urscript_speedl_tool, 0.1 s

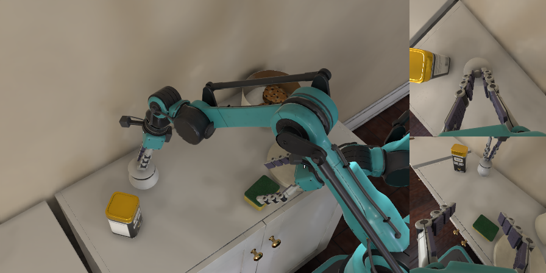R 159 1061 669, -74 65 19, 25 0 97, 100. L -180 1114 775, -32 95 -3, -10 0 99, 18. Camera 2045, 0 79 61, 100 0 0

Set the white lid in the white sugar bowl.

speedl(in_tool([0.000, 0.000, 0.000, 0.00, 0.00, 0.00]), a=5) # right
rq_move(35) # right
speedl(in_tool([-0.021, -0.001, 0.000, 0.00, 0.00, 0.00]), a=5) # left
rq_move(236) # left
